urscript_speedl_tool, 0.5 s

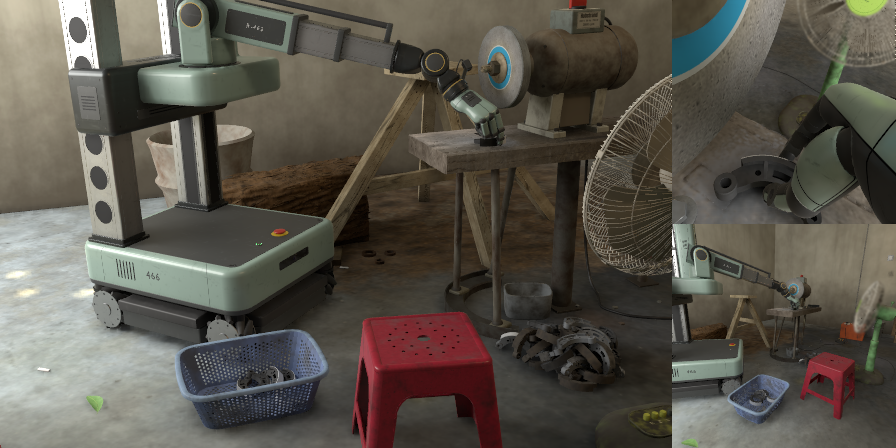R 375 392 1814, 37 91 21, 48 1 -88, 9, tips 16 30 125, 15 65 125, 6 44 64, -10 42 57. Camera 927, -1 31 95, 100 4 0

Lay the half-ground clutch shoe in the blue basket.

speedl(in_tool([-0.127, -0.009, -0.127, 0.30, -0.03, -0.41]), a=5)
rq_move(255)
set_thumb([0.002, 0.005, -0.002])
set_index([0.002, -0.006, -0.001])
set_middle([0.000, 0.002, -0.003])
set_ring([0.000, 0.002, -0.001])
